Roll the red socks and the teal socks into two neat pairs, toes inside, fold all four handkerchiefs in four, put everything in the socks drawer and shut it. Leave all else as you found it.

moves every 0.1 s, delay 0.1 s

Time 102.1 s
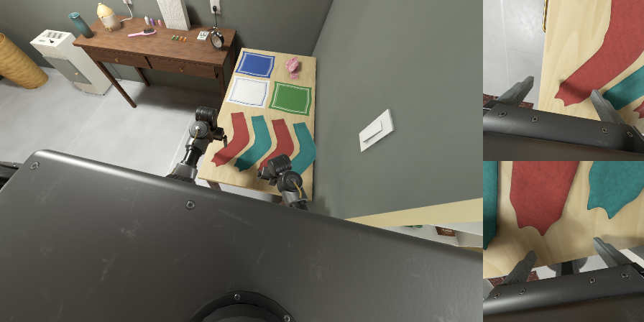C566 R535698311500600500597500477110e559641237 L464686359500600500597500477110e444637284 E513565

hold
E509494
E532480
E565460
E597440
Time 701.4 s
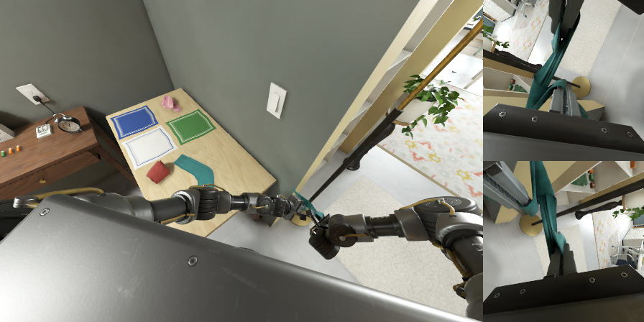C556 R595690303544568559555428541004e624598276 L578701315576563517456569442004e470629295 E515555

R497502501501498504500 L518516467
R500502498500499503500 L517512469
L515510469496509502500
hold
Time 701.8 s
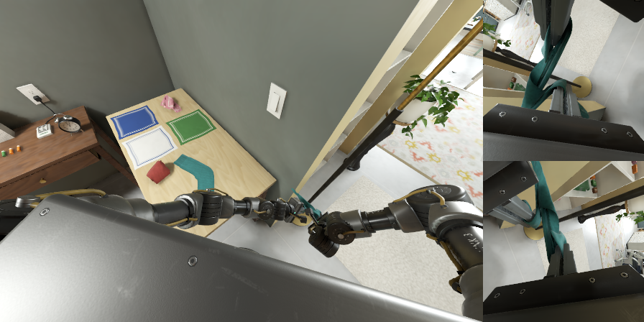C556 R593690305542568560557429541004e622596279 L579703314576562519458569442004e471630293 E515555

R502501496
hold
L516510470
hold
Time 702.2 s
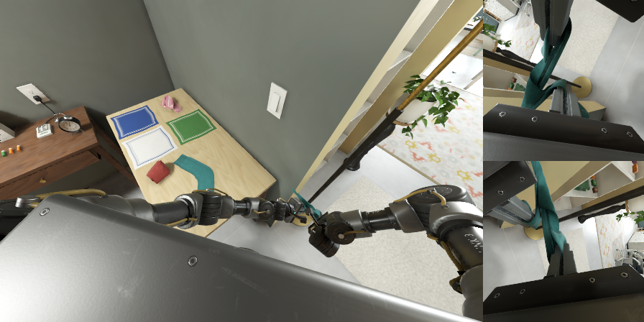C556 R593690305542568560557429541004e622596279 L579703314576562519458569442004e471630294 E515555

R502501496
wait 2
L511494475494509501500
L507478481491509499500
L504468488491509497500
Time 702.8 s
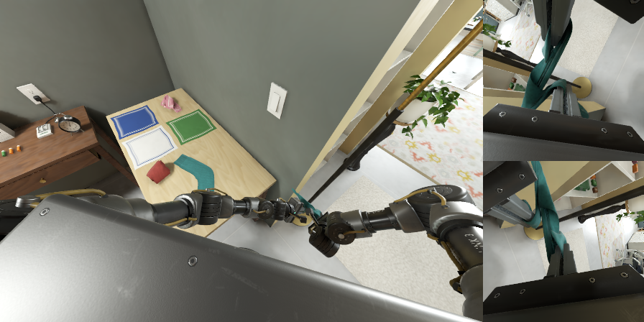C556 R593690305541568560557429541004e621596279 L578699314577562516457568440004e467629297 E515555

L502464494492507496500
R499501497 L504463492493505496500
L509463487494503496500
R498500497 L512465484495502496500
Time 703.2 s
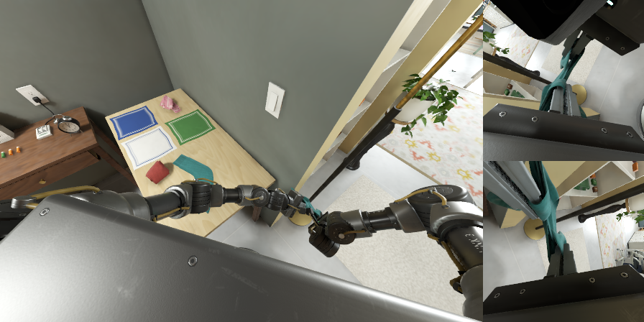C555 R592690305541568560557429541004e620596280 L576686314580560506457564436004e459627304 E515555

R499500497 L513467481496503495500
L514470479497504495500
L516473476497505495500
R500500494 L516476475
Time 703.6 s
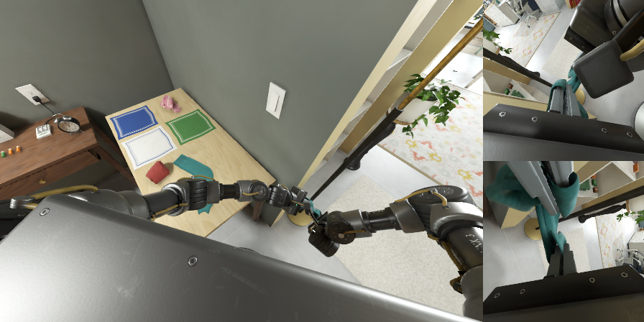C556 R592690304541569560557429541004e621596278 L577677313580559506460561431004e458627303 E515555

L516477474499507494500
R500500493 L517479473
R500499493
hold
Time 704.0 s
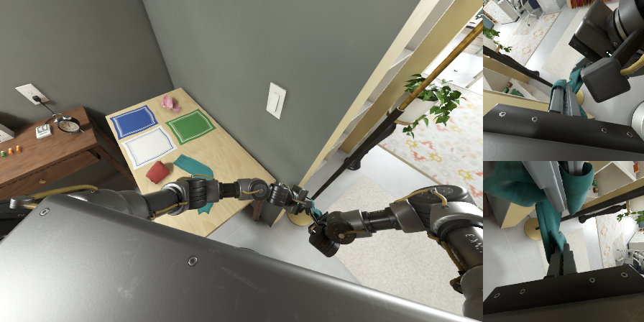C556 R593690304541569560557429542004e621596278 L577675312580560506461560430004e458627303 E515555

hold
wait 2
Le507493508
Le508486515
L517481473e509483518
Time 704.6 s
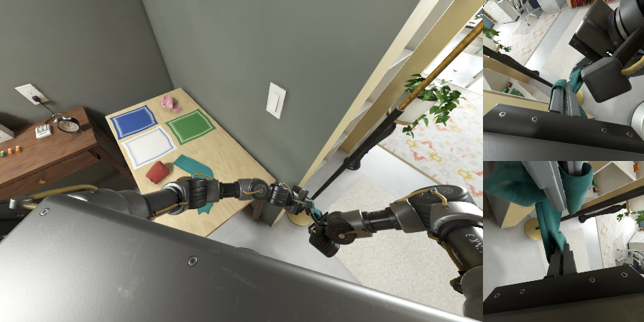C556 R593690304541569560557429541004e621596278 L577675312580560506461560430004e458624307 E515555

L516484474e510485515
L513498477502508495500e510493506
R499499494 L509515482504507498500e510500496
L505527487505507500500
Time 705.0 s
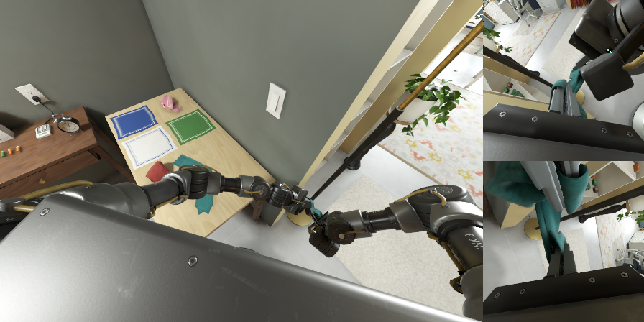C556 R593690304541569560557429541004e621596278 L577679313580559506460561432004e460621310 E515555

L502532492505505501500
R499501496 L506533489504504502500
L511534483504503503500
L513533479504502503500
